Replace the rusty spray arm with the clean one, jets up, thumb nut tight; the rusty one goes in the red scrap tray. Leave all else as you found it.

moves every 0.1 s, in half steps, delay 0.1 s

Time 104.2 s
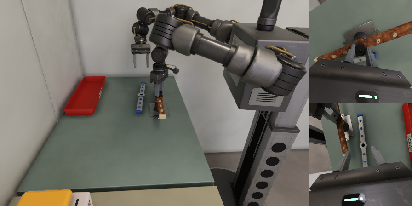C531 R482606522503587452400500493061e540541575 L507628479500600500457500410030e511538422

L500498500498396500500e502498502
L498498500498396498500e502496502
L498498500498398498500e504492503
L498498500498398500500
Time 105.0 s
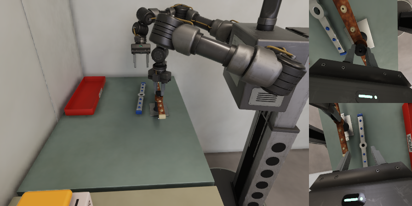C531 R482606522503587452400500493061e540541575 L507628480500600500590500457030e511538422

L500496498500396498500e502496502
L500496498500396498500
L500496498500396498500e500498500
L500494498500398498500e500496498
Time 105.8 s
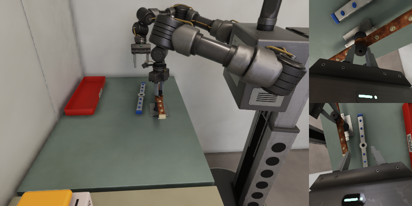C531 R482607522503587452400500493061e540541575 L507628479501600500565500576030e511539422

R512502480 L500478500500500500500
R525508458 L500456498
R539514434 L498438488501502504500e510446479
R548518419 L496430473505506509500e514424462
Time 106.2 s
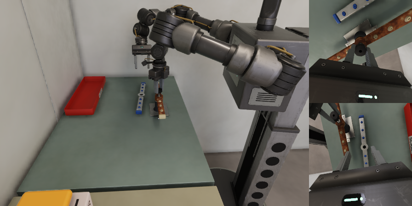C531 R485608516503588452400500493061e540543576 L507621479500600500565500576031e512532420

R551518411500502500500 L492436448508510515500e506428430
R552518409 L488448423511514522500e496446402
R552520409 L487460411514518527500e494460388
R550520409498500500500 L485468408513518529500e499468384
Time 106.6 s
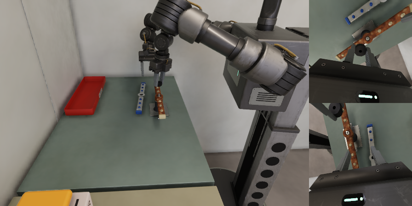C531 R496612497503588452400500494061e538548574 L505608467486599508571505570030e512519400

R546522416 L485470408512518528500e507474388
R540526428 L486470413510518528500
R530528442 L489474429506514525500
R517528456 L493480446505510519500
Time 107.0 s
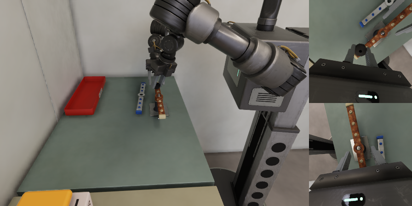C531 R505617481503587451400500494061e533552569 L502603449469593518578514561030e514515381

R508522477500502500500 L495490469502506511500
R503514492 L496494485501502506500
R500506500
hold
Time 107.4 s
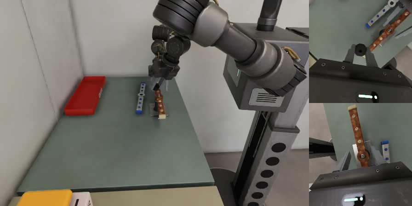C531 R508622475502587452400500495061e530555565 L501600441460589523579520558030e516514371

L500500500
R500500498
hold
hold
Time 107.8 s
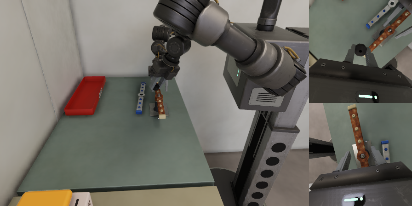C531 R507622475502587451400500495061e530555565 L501600441460589522579520558030e515514371

R501516492500498500500
R503532482500496500500
R502540476
R500540476
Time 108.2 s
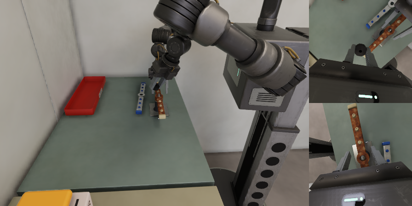C531 R508627472503587451400500494061e528559562 L501600441460589522579521558030e515514371

R501536480
R503528484
R502520488
R501512494
